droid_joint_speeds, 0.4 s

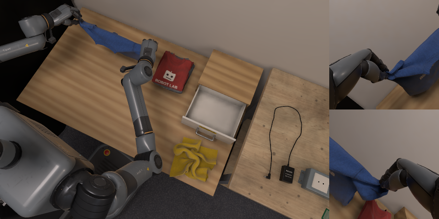R joints 29 15 -43 90 -7 -41 41, 662 53 260, 46 21 -86, 78 36 50, 0, tips 14 42 124, 24 48 124, 6 54 126, -13 48 121. L joints -12 74 -11 109 18 -12 52, 583 408 282, 49 -8 -87, -86 14 -50, 0, tips 14 -39 124, 24 -53 126, 6 -55 126, -13 -48 121. Torso joints 762. Base. Camera 221 -353 1196, 25 18 -95, 58 -81 0

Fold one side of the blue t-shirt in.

[-0.41, 0.10, -0.14, 0.35, -0.08, -0.21, -0.02, 1.00, 0.000, 0.000, 0.000, 0.000, 0.000, 0.000, 0.000, 0.000, 0.000, 0.000, 0.000, 0.000, -0.59, -0.12, 0.16, 0.28, -0.19, -0.06, -0.04, 1.00, 0.000, 0.000, 0.000, 0.000, 0.000, 0.000, 0.000, 0.000, 0.000, 0.000, 0.000, 0.000, 0.000, 0.000, 0.000, 0.000]
